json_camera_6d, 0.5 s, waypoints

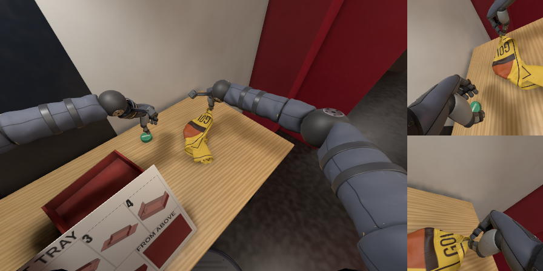R 34 -140 771, -2 52 86, -11 -85 51, 0, tips 15 33 124, 17 48 125, 6 46 63, -10 43 55, -22 42 50. L -216 -36 666, 0 66 75, -24 73 -64, 40, tips 15 -19 124, 21 -74 125, 4 -75 125, -12 -75 121, -27 -77 109. Base. Head 0 49. Camera 1440, 0 -66 -75
{"right": {"position": [0.034, -0.140, 0.771], "rotation": [-0.994, 0.085, -0.073, -0.110, -0.852, 0.511], "gripper": 0.000, "thumb": [0.015, 0.033, 0.124], "index": [0.017, 0.048, 0.125], "middle": [0.006, 0.046, 0.063], "ring": [-0.010, 0.043, 0.055], "little": [-0.022, 0.042, 0.050]}, "left": {"position": [-0.216, -0.036, 0.666], "rotation": [0.972, 0.178, -0.155, -0.236, 0.733, -0.638], "gripper": 0.040, "thumb": [0.015, -0.019, 0.124], "index": [0.021, -0.074, 0.125], "middle": [0.004, -0.075, 0.125], "ring": [-0.012, -0.075, 0.121], "little": [-0.027, -0.077, 0.109]}, "base": [0.000, 0.000, 0.000], "head": [-0.001, 0.852]}

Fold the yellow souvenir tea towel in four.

{"right": {"position": [0.034, -0.141, 0.768], "rotation": [-0.994, 0.085, -0.073, -0.110, -0.852, 0.511], "gripper": 0.000, "thumb": [0.016, 0.049, 0.118], "index": [0.020, 0.031, 0.116], "middle": [0.006, 0.046, 0.063], "ring": [-0.010, 0.044, 0.055], "little": [-0.021, 0.041, 0.051]}, "left": {"position": [-0.216, -0.036, 0.666], "rotation": [0.972, 0.178, -0.155, -0.236, 0.733, -0.638], "gripper": 0.041, "thumb": [0.015, -0.019, 0.124], "index": [0.021, -0.074, 0.126], "middle": [0.004, -0.075, 0.125], "ring": [-0.013, -0.074, 0.121], "little": [-0.027, -0.077, 0.109]}, "base": [0.000, 0.000, 0.000], "head": [-0.001, 0.855]}
